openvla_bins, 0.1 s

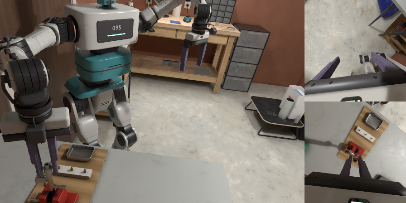R -266 168 550, -11 85 52, 94 -8 32, 25. L 196 -181 1095, -10 85 52, -72 30 -62, 128. Camera 629, 10 -85 -52

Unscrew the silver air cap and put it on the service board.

128 128 128 128 130 127 0 128 128 128 128 128 128 255
